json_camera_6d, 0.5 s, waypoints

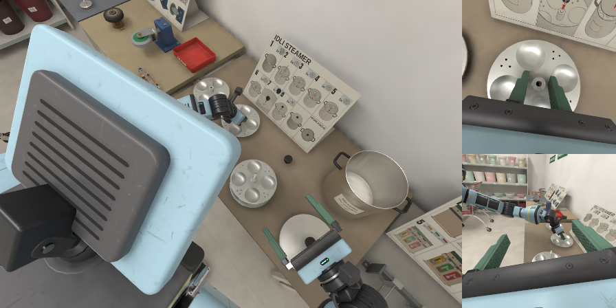R 129 138 491, -55 -73 41, 80 -60 -1, 110. L 47 -167 978, 42 1 91, 65 69 -32, 34. Base. Camera 852, 2 -42 -91
{"right": {"position": [0.129, 0.138, 0.491], "rotation": [-0.251, -0.319, -0.914, 0.798, -0.602, -0.009], "gripper": 0.110}, "left": {"position": [0.047, -0.167, 0.978], "rotation": [0.626, -0.726, -0.283, 0.653, 0.687, -0.317], "gripper": 0.034}, "base": [0.000, 0.000, 0.000]}

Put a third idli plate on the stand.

{"right": {"position": [0.128, 0.138, 0.490], "rotation": [-0.250, -0.321, -0.913, 0.798, -0.602, -0.007], "gripper": 0.110}, "left": {"position": [0.048, -0.164, 0.985], "rotation": [0.626, -0.727, -0.283, 0.654, 0.687, -0.318], "gripper": 0.013}, "base": [0.000, 0.000, 0.000]}
